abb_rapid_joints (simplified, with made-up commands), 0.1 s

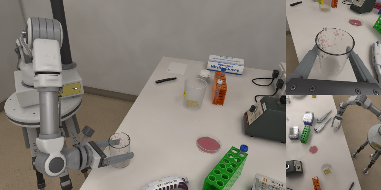R joints -7 61 -15 90 75 87 26, 498 189 963, -20 91 -37, 98 21 0, 69. Torso joints 370. Camera 1012 -19 1514, -75 41 -52, 47 88 2
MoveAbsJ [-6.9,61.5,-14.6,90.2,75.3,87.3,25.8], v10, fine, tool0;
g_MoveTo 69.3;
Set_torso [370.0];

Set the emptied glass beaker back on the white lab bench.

MoveAbsJ [-6.7,62.8,-14.4,89.7,75.4,86.7,25.0], v80, fine, tool0;
g_MoveTo 59.6;
